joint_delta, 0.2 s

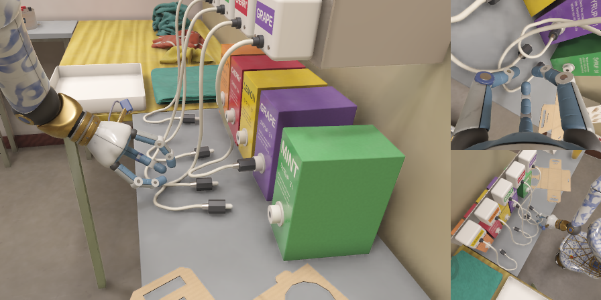R joints 2 51 47 130 45 -67 20, 524 235 66, 81 7 -59, 37 -83 41, 24, tips 0 -21 146, 17 10 146, -17 10 146. Torso joints 516. Camera 603 -339 474, 6 85 -53, 100 -5 4

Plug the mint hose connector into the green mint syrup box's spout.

R488539475463458516490501t500500500i500500500m499500500
